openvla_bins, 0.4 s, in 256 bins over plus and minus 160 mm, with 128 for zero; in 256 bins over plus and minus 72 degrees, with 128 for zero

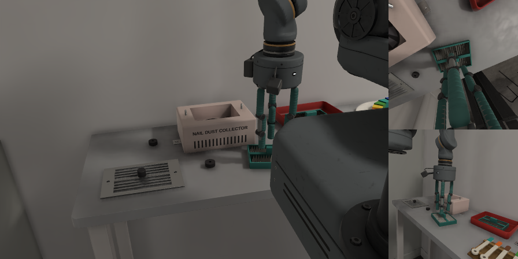R 182 22 747, 5 89 44, 90 -23 37, 44. Camera 417, -5 -90 -44

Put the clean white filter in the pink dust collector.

130 142 136 128 128 128 75
